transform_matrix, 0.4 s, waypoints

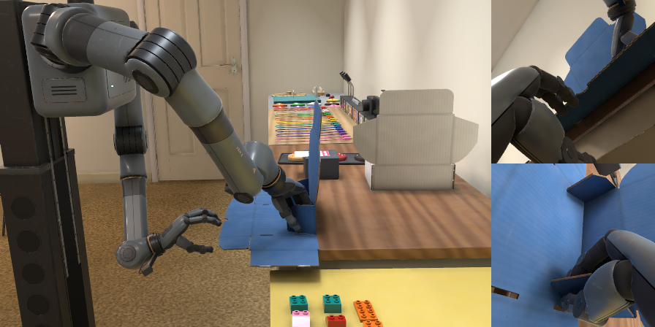R 549 -81 800, 37 -12 -92, 36 93 2, 0, tips 15 36 123, 24 50 122, 6 51 123, -13 52 119. L 322 31 730, 92 23 -31, -30 -7 -95, 63, tips 17 -7 124, 27 -87 125, 6 -87 125, -16 -87 121. Base. Camera 512 -1220 1247, -7 97 -25, 100 6 -4
right matrix: -0.855 0.359 0.374 0.549 0.339 0.933 -0.123 -0.081 -0.393 0.022 -0.919 0.800; gripper: 0.000; thumb: 0.015 0.036 0.123; index: 0.024 0.050 0.122; middle: 0.006 0.051 0.123; ring: -0.013 0.052 0.119
left matrix: 0.239 -0.298 0.924 0.322 -0.971 -0.074 0.227 0.031 0.001 -0.952 -0.307 0.730; gripper: 0.063; thumb: 0.017 -0.007 0.124; index: 0.027 -0.087 0.125; middle: 0.006 -0.087 0.125; ring: -0.016 -0.087 0.121
base: 0.000 0.000 0.000

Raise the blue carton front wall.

right matrix: -0.863 0.355 0.360 0.549 0.331 0.935 -0.129 -0.084 -0.382 0.008 -0.924 0.783; thumb: 0.019 0.051 0.119; index: 0.024 0.045 0.121; middle: 0.006 0.049 0.122; ring: -0.013 0.054 0.120
left matrix: 0.243 -0.306 0.921 0.356 -0.970 -0.073 0.232 0.032 -0.004 -0.949 -0.314 0.726; gripper: 0.068; thumb: 0.017 -0.005 0.124; index: 0.027 -0.089 0.125; middle: 0.006 -0.088 0.125; ring: -0.016 -0.089 0.121
